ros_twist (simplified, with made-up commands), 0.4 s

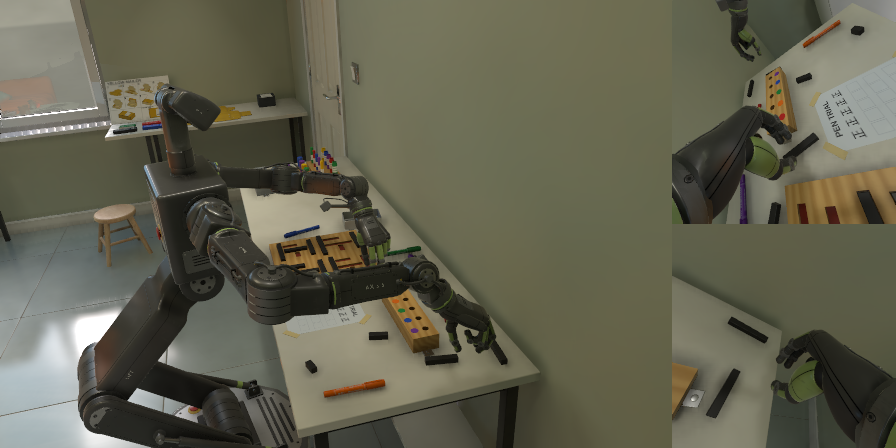R 468 -602 86, 2 0 -100, 92 -40 2, 27, tips 15 26 125, 24 67 125, 6 68 125, -10 40 66, -21 39 59. L 455 -174 84, -1 -2 -100, -3 100 -2, 26, tips 15 -26 125, 24 -68 126, 7 -67 125, -10 -40 66, -21 -39 59. Base. Camera -133 -1369 832, 35 84 -42, 91 -41 -7

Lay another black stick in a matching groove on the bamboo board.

right_twist: {linear: {x: 0.001, y: 0.001, z: 0.000}, angular: {x: 0.00, y: 0.00, z: 0.00}}
right_gripper: {position: 0.027}
right_thumb: {thumb_x: 0.000, thumb_y: 0.000, thumb_z: 0.000}
right_index: {index_x: 0.000, index_y: 0.000, index_z: 0.000}
right_middle: {middle_x: 0.000, middle_y: 0.000, middle_z: 0.000}
right_ring: {ring_x: 0.000, ring_y: 0.000, ring_z: 0.000}
right_little: {little_x: 0.000, little_y: 0.000, little_z: 0.000}
left_twist: {linear: {x: 0.000, y: 0.002, z: 0.001}, angular: {x: 0.00, y: 0.00, z: 0.00}}
left_gripper: {position: 0.026}
left_thumb: {thumb_x: 0.000, thumb_y: 0.000, thumb_z: 0.000}
left_index: {index_x: 0.000, index_y: 0.000, index_z: 0.000}
left_middle: {middle_x: 0.000, middle_y: 0.000, middle_z: 0.000}
left_ring: {ring_x: 0.000, ring_y: 0.000, ring_z: 0.000}
left_little: {little_x: 0.000, little_y: 0.000, little_z: 0.000}
cmd_vel: {linear: {x: 0.035, y: -0.098}, angular: {z: 0.302}}
